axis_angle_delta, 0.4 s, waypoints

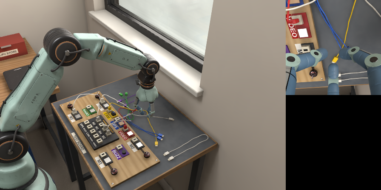R 474 -226 129, -1 0 -100, 54 -84 -1, 22, tips 0 -19 146, 16 9 146, -16 9 147. Base. Camera -279 -744 934, 64 46 -61, 58 -81 0

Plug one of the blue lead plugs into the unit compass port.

position: 0.1 -6.5 -6.0; rotation: -0.16 0.03 0.99 23.8; thumb: 0.0 -0.1 0.0; index: 0.0 0.0 0.0; middle: 0.0 0.0 0.0
